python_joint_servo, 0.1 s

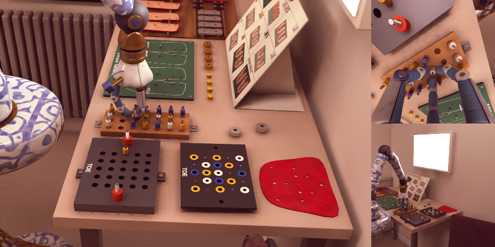R joints -5 19 9 128 -5 33 -101, 402 79 45, 0 0 -100, -48 88 0, 16, tips 0 -16 146, 14 8 146, -14 8 147. Torso joints 532. Base. Camera 513 -882 702, 1 81 -58, 100 1 4
arm.servo_j([-0.086, 0.336, 0.153, 2.235, -0.084, 0.575, -1.768])
arm.gripper.move(0.016)
arm.move_thumb(0.000, -0.016, 0.146)
arm.move_index(0.014, 0.008, 0.146)
arm.move_middle(-0.014, 0.008, 0.147)
torso.move(0.532)
base.move(0.000, 0.000, 0.000)

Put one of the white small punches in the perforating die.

arm.servo_j([-0.086, 0.350, 0.150, 2.241, -0.088, 0.552, -1.763])
arm.move_middle(-0.013, 0.008, 0.147)
